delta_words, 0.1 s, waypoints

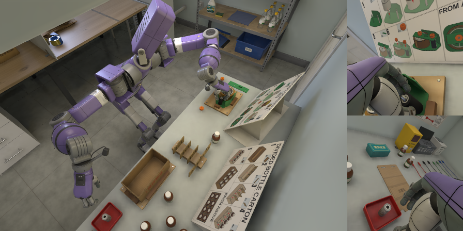R -330 758 185, -1 100 0, -3 0 -100, 40, tips 15 20 125, 23 74 125, 6 74 125, -10 40 66. L 262 866 756, 4 100 0, -100 4 -2, 28, tips 15 -27 124, 24 -69 124, 6 -70 125, -10 -42 57. Base. Camera 935, -3 81 59, 100 3 0

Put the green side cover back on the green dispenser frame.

R right 0 close 1t500500500i500499500m500499500r500500500 L right 20 up 40 away 20 ccw 6 tipleft 2 open 4t500504501i500499501m500499500r500502508 B500500500
